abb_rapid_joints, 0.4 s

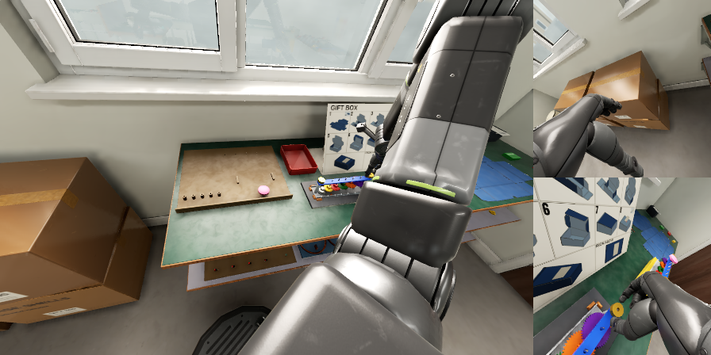R joints -14 137 -70 104 77 -12 133, 137 -731 106, 0 0 -100, -29 -96 0, 16, tips 16 25 124, 15 69 125, 6 43 73, -10 40 65, -22 39 58. L joints 111 66 -84 128 72 -83 63, 453 242 247, 0 0 -100, -100 0 0, 96, tips 15 12 123, 21 -106 124, 4 -106 125, -13 -107 122, -28 -104 102. Torso joints 196. Base. Head -46 41. Camera 124 -61 559, 42 -54 -73, -71 -70 10
T_ROB_R: MoveAbsJ [-14.3,137.0,-69.8,104.3,77.3,-11.6,133.4], vmax, fine, tool0;
T_ROB_R: g_MoveTo 16.3;
T_ROB_R: Set_thumb [15.6,24.8,124.4];
T_ROB_R: Set_index [15.2,68.9,125.4];
T_ROB_R: Set_middle [6.2,43.3,73.2];
T_ROB_R: Set_ring [-10.1,40.3,65.1];
T_ROB_R: Set_little [-21.6,39.1,58.2];
T_ROB_L: MoveAbsJ [110.7,66.1,-83.9,128.2,72.1,-83.3,62.7], vmax, fine, tool0;
T_ROB_L: g_MoveTo 96.0;
T_ROB_L: Set_thumb [15.0,12.0,123.1];
T_ROB_L: Set_index [21.1,-105.7,124.2];
T_ROB_L: Set_middle [4.0,-106.2,125.3];
T_ROB_L: Set_ring [-12.6,-106.9,121.5];
T_ROB_L: Set_little [-28.2,-104.4,102.2];
Set_torso [196.0];
Set_base [0.0,0.0,0.0];
Set_head [-45.7,41.3];

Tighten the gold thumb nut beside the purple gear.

T_ROB_R: MoveAbsJ [13.5,132.3,-80.9,105.2,40.5,-12.0,130.6], vmax, fine, tool0;
T_ROB_R: g_MoveTo 16.5;
T_ROB_R: Set_thumb [15.4,24.7,124.4];
T_ROB_R: Set_index [15.4,68.4,125.4];
T_ROB_R: Set_middle [5.7,43.3,73.8];
T_ROB_R: Set_ring [-10.2,40.3,65.3];
T_ROB_R: Set_little [-21.3,39.3,59.3];
